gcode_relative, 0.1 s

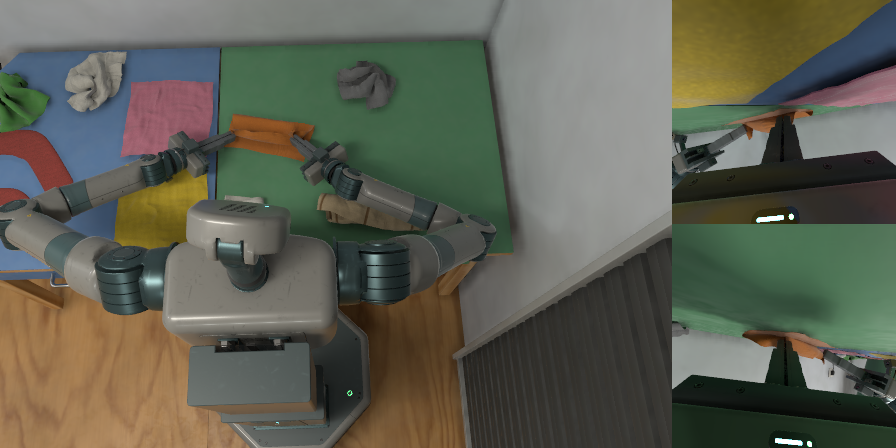R 586 -57 845, 72 57 -39, -62 78 0, 2. L 605 134 846, 57 -72 -39, 78 62 0, 2. Base. Camera -215 -135 2357, 34 -2 -94, -3 -100 1

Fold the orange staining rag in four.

T1 G91 G1 X0.0 Y0.0 Z0.0 A0.0 B0.0 C0.0 S1.2
T2 G91 G1 X-0.3 Y-0.5 Z-0.5 A-0.2 B-0.2 C-0.2 S0.0
